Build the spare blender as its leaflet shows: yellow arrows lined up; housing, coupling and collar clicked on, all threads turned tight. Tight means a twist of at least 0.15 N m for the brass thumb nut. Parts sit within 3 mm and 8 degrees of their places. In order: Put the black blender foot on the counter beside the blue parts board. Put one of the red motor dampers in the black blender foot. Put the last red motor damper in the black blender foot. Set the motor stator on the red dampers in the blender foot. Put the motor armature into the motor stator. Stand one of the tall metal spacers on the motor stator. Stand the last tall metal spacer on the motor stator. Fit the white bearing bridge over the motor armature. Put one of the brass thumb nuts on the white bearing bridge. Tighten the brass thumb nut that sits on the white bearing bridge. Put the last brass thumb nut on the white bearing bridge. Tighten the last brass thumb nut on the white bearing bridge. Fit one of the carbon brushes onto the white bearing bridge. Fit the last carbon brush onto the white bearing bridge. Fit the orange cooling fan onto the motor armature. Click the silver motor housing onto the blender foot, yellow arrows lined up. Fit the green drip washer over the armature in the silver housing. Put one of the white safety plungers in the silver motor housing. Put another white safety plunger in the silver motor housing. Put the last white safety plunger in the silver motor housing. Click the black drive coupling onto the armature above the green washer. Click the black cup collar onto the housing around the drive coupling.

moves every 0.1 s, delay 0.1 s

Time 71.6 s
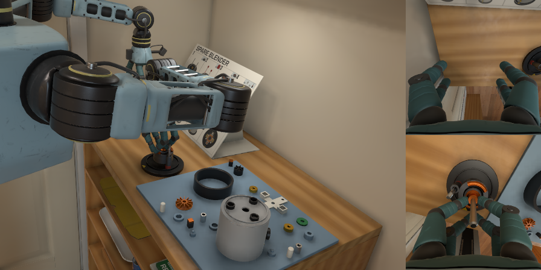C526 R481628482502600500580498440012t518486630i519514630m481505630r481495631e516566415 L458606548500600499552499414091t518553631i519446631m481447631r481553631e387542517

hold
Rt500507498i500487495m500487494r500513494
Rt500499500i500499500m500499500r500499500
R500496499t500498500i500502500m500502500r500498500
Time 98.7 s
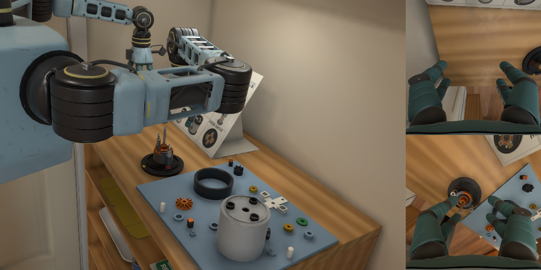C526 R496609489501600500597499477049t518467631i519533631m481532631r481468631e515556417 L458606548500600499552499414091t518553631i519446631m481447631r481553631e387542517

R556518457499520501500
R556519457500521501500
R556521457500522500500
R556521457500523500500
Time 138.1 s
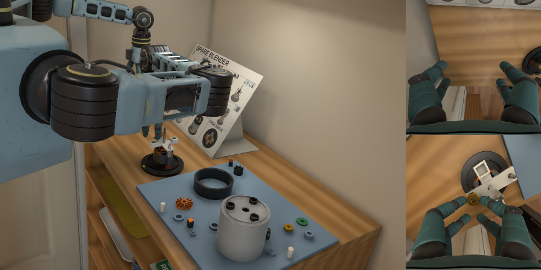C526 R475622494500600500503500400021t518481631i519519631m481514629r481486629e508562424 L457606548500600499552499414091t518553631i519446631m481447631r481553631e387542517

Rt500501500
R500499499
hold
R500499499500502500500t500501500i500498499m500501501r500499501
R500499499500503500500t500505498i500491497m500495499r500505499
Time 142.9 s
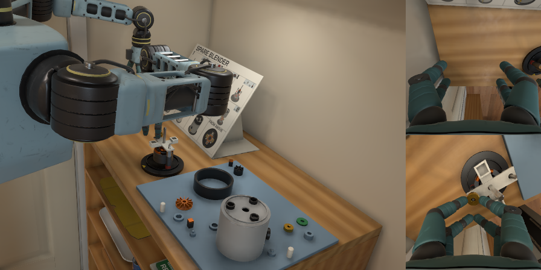C526 R475622494500600500497500400017t518484630i519517630m481507628r481494628e508562424 L457606548500600499552499414091t518553631i519446631m481447631r481553631e387542517

R505499509500571500500t500510497
R507499508500575500500
R509499506500576500500
R510500504500577499500
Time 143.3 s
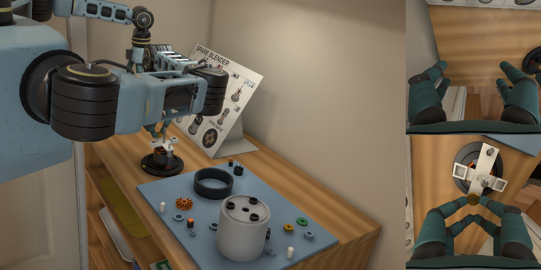C526 R476622498499600500428500430017t518484630i519516630m481506628r481494628e506563426 L457606548500600499552499414091t518553631i519446631m481447631r481553631e387542517

R511500502500577499500e498508500
R512499499500577500500e501507498
R512499497500577500500
R510499495500564500500
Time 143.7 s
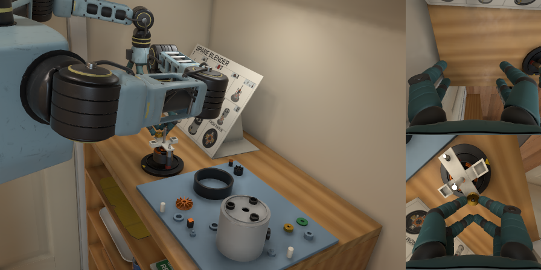C526 R481622499500600500402500520016t518483631i519516630m481506628r481494628e506565426 L458606548500600499552499414091t518553631i519446631m481447631r481553631e387542517

R506500496500541500500
R502500497500520500500
hold
hold
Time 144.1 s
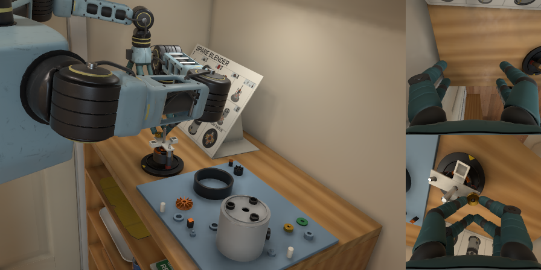C526 R482622498500600500415500552016t518483631i519516630m481506628r481494628e506565425 L458606548500600499552499414091t518553631i519446631m481447631r481553631e387542517

hold
hold
R496499500500476500500t500508497i500489496m500495498r500505498
R492499501500451500500t500503499i500496499m500498499r500502499
R488499501500432500500t500499500i500501500m500501500r500499500
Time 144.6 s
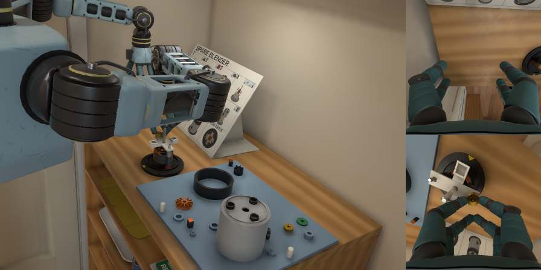C526 R482622498500600500413500549017t518483631i519516630m481506628r481494628e506565425 L458606548500600499552499414091t518553631i519446631m481447631r481553631e387542517

R487499499501425500500t500497500i500502500m500502500r500498500
R487500496501423500500m500502500r500498500
R488499494501422500500
R490499492500422500500
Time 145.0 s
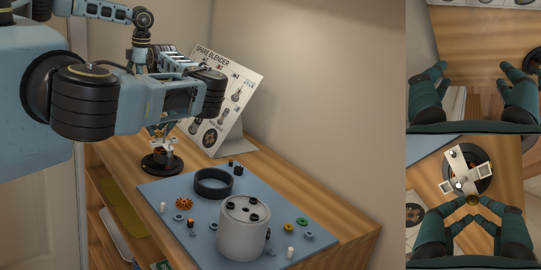C526 R478622498500600500408500462022t518480631i519518631m481509628r481492628e505564426 L457606548500600499552499414091t518553631i519446631m481447631r481553631e387542517

R492499490500422500500i500499500
R494500488500422500500
R496500487500426500500t500502500
R497500490500446500500
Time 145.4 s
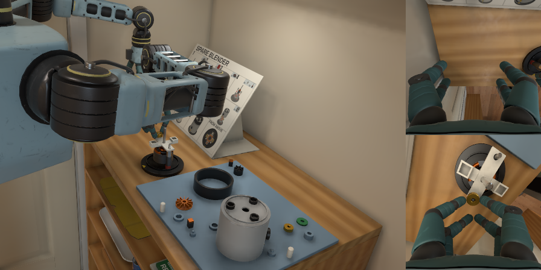C526 R475622496500600500460500408022t518480631i519518631m481509628r481492628e506563425 L457606548500600499552499414091t518553631i519446631m481447631r481553631e387542517

R499499494500469500500
R500499497
Ri500498499
hold
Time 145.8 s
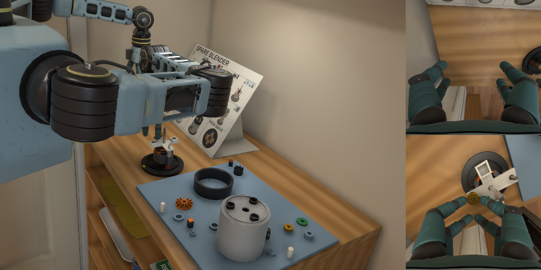C526 R475622494500600500507500400021t518482631i519519631m481509628r481492628e508563424 L457606548500600499552499414091t518553631i519446631m481447631r481553631e387542517

hold
hold
R500500499500502500500m500504502r500496502
R500500500500508500500t501505498i500492497m500498500r500502500
R500500503500528500500t501509497i500486495m500492497r500508497
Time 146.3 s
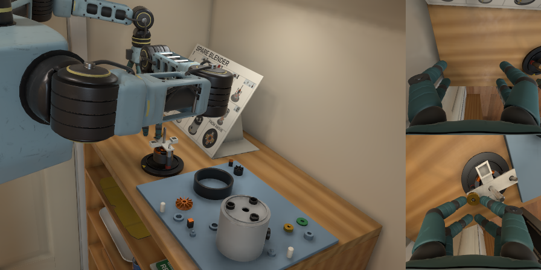C526 R475622494500600500507500400020t518482631i519518631m481510628r481491628e508563424 L457606548500600499551499414091t518553631i519446631m481447631r481553631e387542517

R502499506500549500500t500510497i500484495m500489496r500511496
R504499509500566500500i500485495
R506499509500573500500m500492497
R508499507500576500500t500509497i500485494
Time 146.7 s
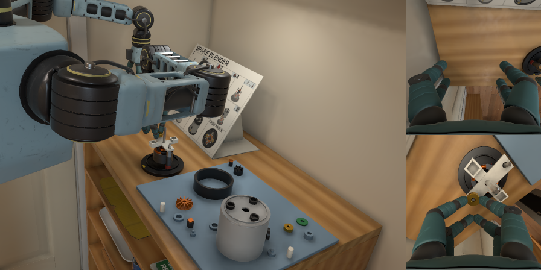C526 R476622496500600500454500411017t518484630i519517630m481506628r481494628e506563426 L457606548500600499552499414091t518553631i519446631m481447631r481553631e387542517

R510499505500577500500
R511500503500577500500
R512500501500577499500
R512499498500577499500
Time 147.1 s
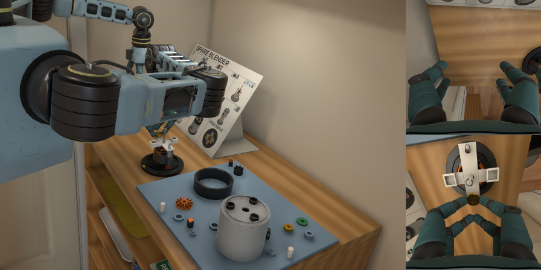C526 R479622499499600500403499477017t518483630i519517630m481506628r481494628e505564426 L458606548500600499552499414091t518553631i519446631m481447631r481553631e387542517

R511499496500573499500
R508499495500553500500
R504499496500530500500
hold
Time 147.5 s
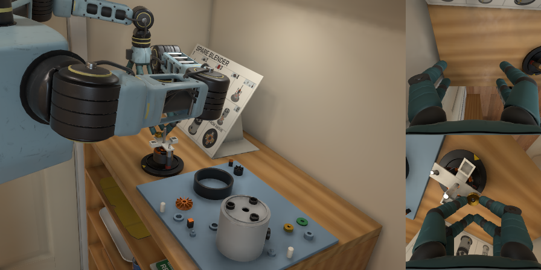C526 R482622498500600500410500544017t518483630i519517630m481506628r481494628e506565425 L458606548500600499552499414091t518553631i519446631m481447631r481553631e387542517

hold
hold
hold
R496499500500476500500t500505498i500492497m500496498r500504498
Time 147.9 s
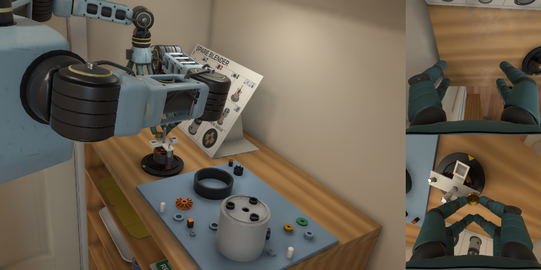C526 R482622498500600500415500553017t518483630i519517630m481506628r481494628e506565425 L458606548500600499552499414091t518553631i519446631m481447631r481553631e387542517

R492499501500451500500t500499500i500499500m500501500r500501500
R488499501500432500500t500498500i500502500m500502500r500498500
R487499499501425500500t500498500i500502500m500502500r500498500
R488499497501423501500r500498500
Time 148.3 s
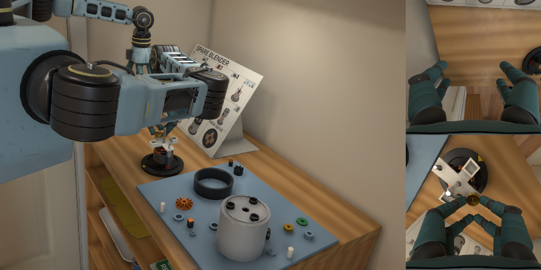C526 R480622499500600500400500504021t518481631i519518631m481508628r481493628e505564426 L457606548500600499552499414091t518553631i519446631m481447631r481553631e387542517

R489499494501422501500
R490500492500422500500i500499500
R491500490500422500500
R493500488500422500500
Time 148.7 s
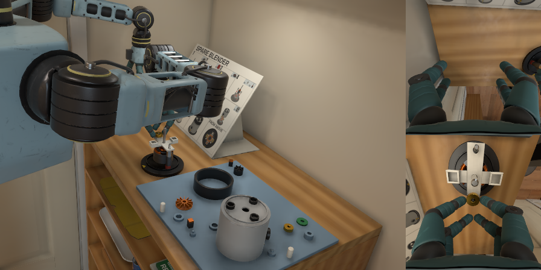C526 R476622497500600500433500426022t518481630i519519631m481509628r481492628e506563426 L457606548500600499552499414091t518553631i519446631m481447631r481553631e387542517

R495499487500426500500t500502500
R498499490500446500500i500499500
R500499493500469500500
Ri500498500
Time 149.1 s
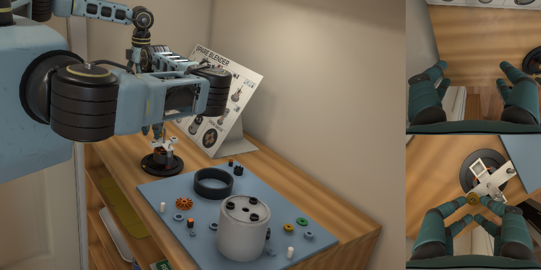C526 R475622494500600500496500400021t518482631i519518631m481509628r481491628e507562425 L457606548500600499552499414091t518553631i519446631m481447631r481553631e387542517

hold
Rt500502500
Ri500498499
R499500499500502500500t500503499i500495498m500501501r500500501
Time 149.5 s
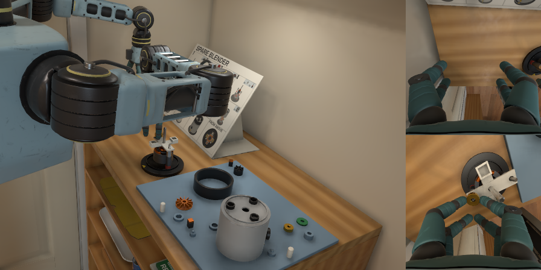C526 R475622494500600500507500400020t518482631i519518631m481509628r481491628e508562424 L457606548500600499552499414091t518553631i519446631m481447631r481553631e387542517

R499500499500503500500t500506497i500489496m500495498r500506498
R500500502500517500500t500510496i500484494m500490496r500511496
R501499505500539500500
R502499508500559500500
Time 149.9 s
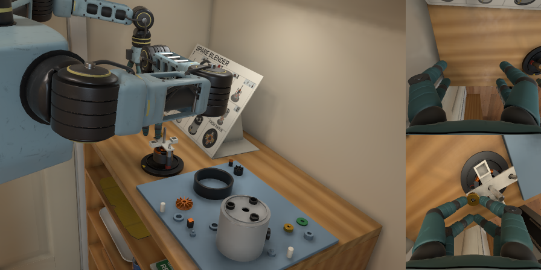C526 R475622495500600500490500400017t518483630i519516630m481507628r481495628e507563425 L458606548500600499552499414091t518553631i519446631m481447631r481553631e387542517

R505499509500570500500
R507499508500575500500
R509499507500576499500
R510499504500577499500
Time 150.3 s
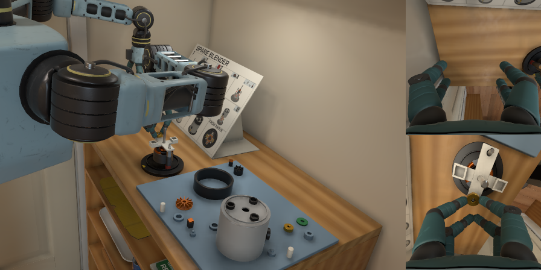C526 R476622497499600500429499430017t518483630i519516630m481507628r481495628e505563426 L457606548500600499552499414091t518553631i519446631m481447631r481553631e387542517

R511499502500577499500
R512499499500577499500
R512500497500577500500
R510499495500564500500
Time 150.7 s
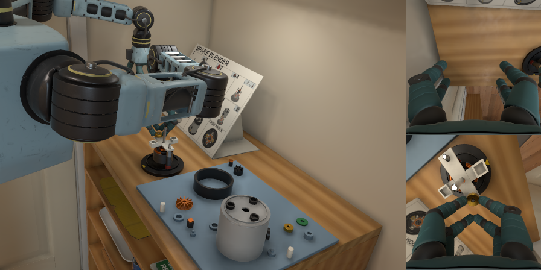C526 R481623499500600500402500520017t518483630i519516630m481507628r481495628e505564426 L458606548500600499552499414091t518553631i519446631m481447631r481553631e387542517

R506499496501542500500
hold
hold
hold
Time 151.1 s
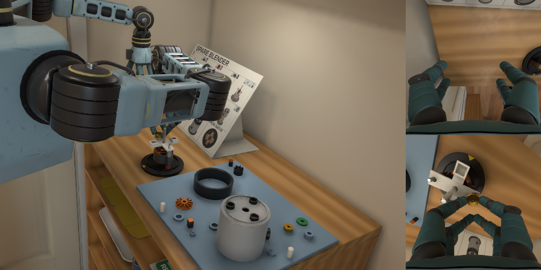C526 R482622498500600500415499553017t518483630i519516630m481507628r481495628e507565425 L458606548500600499552499414091t518553631i519446631m481447631r481553631e387542517

hold
R496499500500475500500t500507498i500489496m500494497r500506497
R492499501500451500500t500502499i500496499m500498499r500502499
R489499501500432500500t500499500i500501500m500501500r500499500
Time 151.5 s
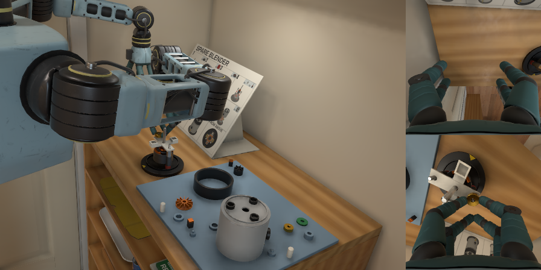C526 R482622498500600500409499542017t518483630i519516630m481507628r481495628e507565425 L458606548500600499552499414091t518553631i519446631m481447631r481553631e387542517

R487499499500425500500t500498500i500502500m500502500r500498500
R487499497500423500500
R488500494500422500500
R490500492500422500500
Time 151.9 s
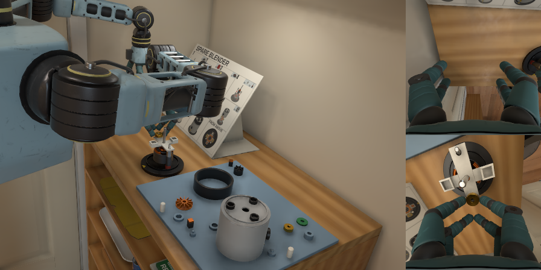C526 R478622498500600500407500462022t518480630i519518630m481509628r481493628e505564426 L457606548500600499552499414091t518553631i519446631m481447631r481553631e387542517

R491500489500422500500i500499500
R494499488500422500500
R496499487500425500500
R498499490500446501500t500501500
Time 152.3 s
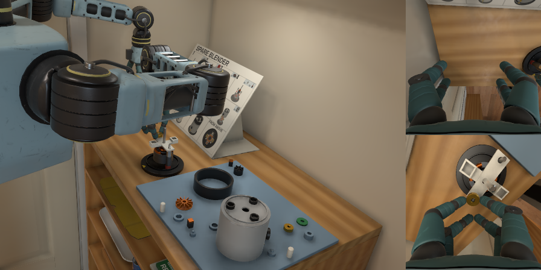C526 R475622495500600500480500402021t518481630i519518631m481509628r481492628e507562425 L457606548500600499552499414091t518553631i519446631m481447631r481553631e387542517

R499499493500469501500t500502500
R500499497i500498499
hold
hold
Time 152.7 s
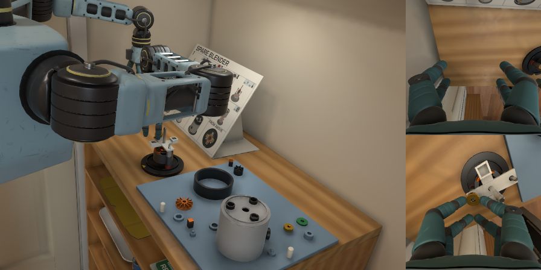C526 R475622494500600500507500400020t518482630i519518630m481509628r481492628e508562424 L458606548500600499552499414091t518553631i519446631m481447631r481553631e387542517

hold
Ri500497499
R500500499500502500500t500502499i500496499m500501501r500499501
R500500499500503500500t500506498i500490497m500496499r500505499
R500500501500517499500t500509497i500485495m500490497r500510496
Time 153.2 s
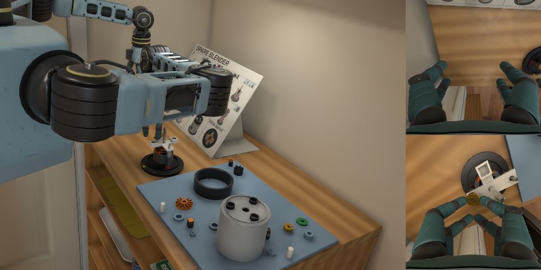C526 R475623494500600500506500400019t518483630i519517630m481509628r481493628e508562424 L457606548500600499552499414091t518553631i519446631m481447631r481553631e387542517

R501499505500539499500
R502499508500559499500t500509497
R505499509501570500500m500492496r500508496
R507499508501575500500i500485494
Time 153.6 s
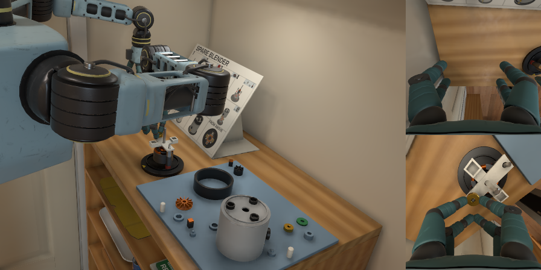C526 R476623496500600500454500411017t518483630i519517630m481506628r481495628e506563426 L457606548500600499552499414091t518553631i519446631m481447631r481553631e387542517

R509499506501576499500
R510499504500577499500
R511499502500577500500
R512499499500577500500e500507499
